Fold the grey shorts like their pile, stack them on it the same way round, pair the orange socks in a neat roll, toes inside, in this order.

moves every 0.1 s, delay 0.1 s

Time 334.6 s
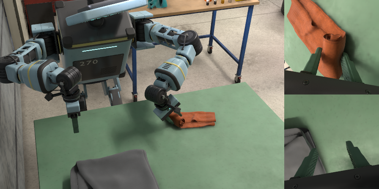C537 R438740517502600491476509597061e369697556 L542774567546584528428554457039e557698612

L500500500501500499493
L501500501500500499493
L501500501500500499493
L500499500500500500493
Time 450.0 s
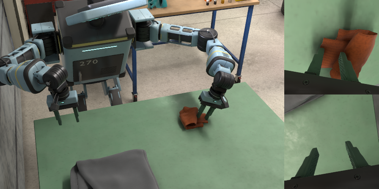C537 R431737522511599501402511485058e360701558 L572776572466594495407465487033e584713651

L496500499501499493500
L496500499501499494509
L495500499501499495500
L495500499501499496509e499493497
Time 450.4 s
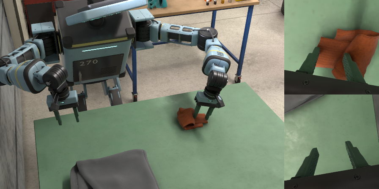C537 R431737522511599501402511485058e360701558 L570776572475597496404475486050e584712651

L495500499501499496500e499494497
L494500499500499496509
L494500499500499497500
L495499499501499498508
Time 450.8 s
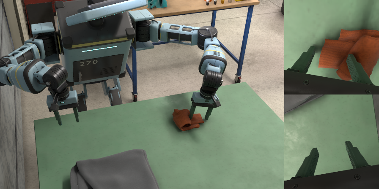C537 R431737522511599501402511485058e360701558 L568776572481598497403481484069e584710650

L495500499501499498500
L496500499500499498508
L496500499500499498500
L495500499500499498508
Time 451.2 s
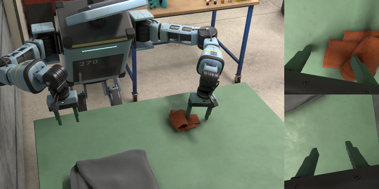C537 R431737522511599501402511485058e360701558 L566776571484599497403484482085e583710649

L495500499501499498500
L496500499501499498508
L496500499500499499500
L496500499500499499508
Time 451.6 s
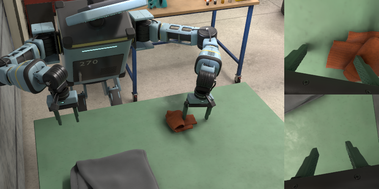C537 R431737522511599501402511485058e360701558 L564776571487599498403487481101e583709647

L496500498
L496500498500499500500
L497500499
hold
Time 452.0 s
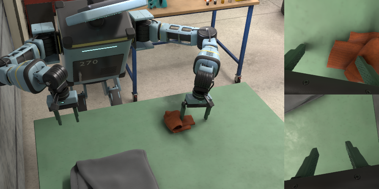C537 R431737522511599501402511485058e360701558 L562776570488599498403487479109e583709647

hold
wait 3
L498499499501500497493
L496497497501499494500
L494495496501499493493
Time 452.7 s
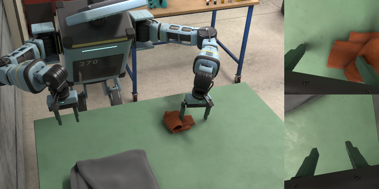C537 R431737522511599501402511485058e360701558 L562775570489599498403489479102e582709646

L493496496501500494500
L493497497501500496493
L493499497501499498500
L492500497500498499493
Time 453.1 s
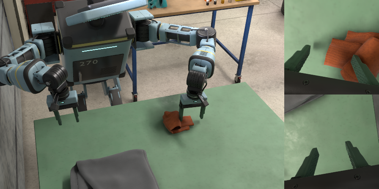C537 R431737522511599501402511485058e360701558 L559774568498600500402498478088e581707642

L492500498500498500500
L491500498500498501493
L490500498500498502500
L490500498499498502493
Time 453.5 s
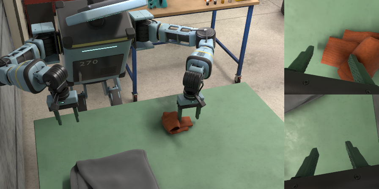C537 R431737522511599501402511485058e360701558 L555774567498600500403498475074e580707640

L492500498499498502500e499498498
L494500498499499503493e499497498
L496500499499499504500
L497501500499499506493
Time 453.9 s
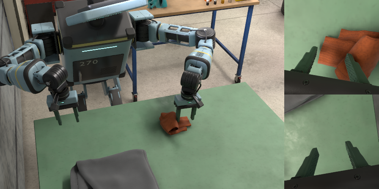C537 R431737522511599501402511485058e360701558 L552774566495600499404494473060e579707639

L498502499498500508500
L499502499496500511493
L499503500496500513500
L499502500498500509493
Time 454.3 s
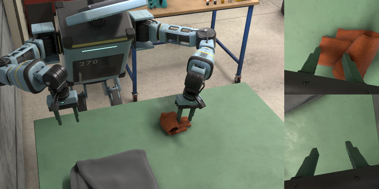C537 R431737522511599501402511485058e360701558 L551774566483598495406482473046e581709642

L500500500499500503500
L500500500499500500493
L500500500
L500500500500500500493
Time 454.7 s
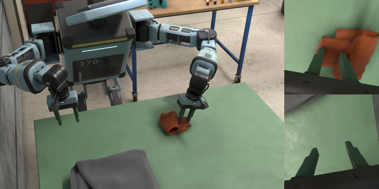C537 R431737522511599501402511485058e360701558 L551775566475597493407474473032e582711645

hold
L500500500500500500493
L500502500500500501500
L500503500500500503494
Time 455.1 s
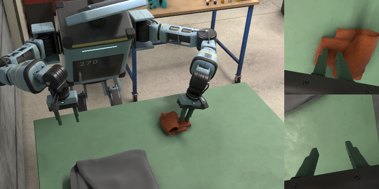C537 R431737522511599501402511485058e360701558 L551775566475597492407474473018e582711645

L500504500499500504500
L500504500499500504500
L500504500499500504500
L500503500499500503500
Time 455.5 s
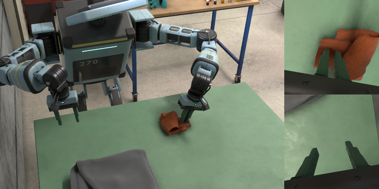C537 R431737522511599501402511485058e360701558 L551776566470595492409469473012e582712645

L500501500499500502500
hold
hold
L500501500500500500503
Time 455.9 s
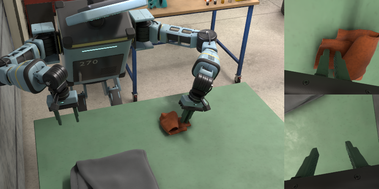C537 R431737522511599501402511485058e360701558 L551777566467594490410466474012e583713646

L499501500500500500506
L498501500
L498502500501500500506
L498501500
